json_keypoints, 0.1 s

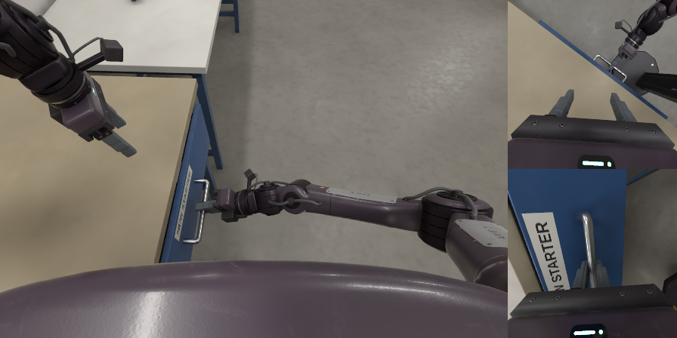R 366 148 73, 4 91 -42, -2 -42 -91, 14. L 410 255 353, 9 -15 -98, -88 -48 0, 69. Base. Head 0 60. Camera 120 1 731, 50 0 -87, 0 -100 0
{"right": {"points": [361.2, 39.5, 123.7, 365.9, 155.3, 88.5, 365.3, 141.1, 57.8]}, "left": {"points": [399.9, 273.7, 470.9, 371.2, 233.7, 352.7, 449.2, 276.9, 352.8]}, "base": [0.0, 0.0, 0.000], "head": [0.000, 1.049]}

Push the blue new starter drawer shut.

{"right": {"points": [364.8, 41.4, 123.8, 370.5, 154.3, 82.5, 370.1, 145.9, 64.3]}, "left": {"points": [400.3, 273.7, 470.7, 371.6, 233.9, 352.5, 449.6, 277.1, 352.7]}, "base": [0.1, -0.2, -0.001], "head": [-0.002, 1.050]}
